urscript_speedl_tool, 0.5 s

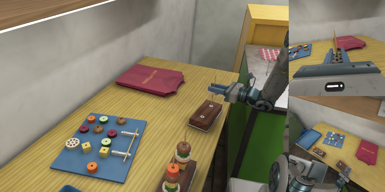R 307 516 902, -82 6 58, 58 1 82, 26. Base. Camera 657, 0 53 85, 100 0 0

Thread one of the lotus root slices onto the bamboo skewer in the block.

speedl(in_tool([-0.124, 0.000, 0.003, 0.00, 0.00, 0.00]), a=5)
rq_move(196)
set_base([0.000, 0.000, 0.000])
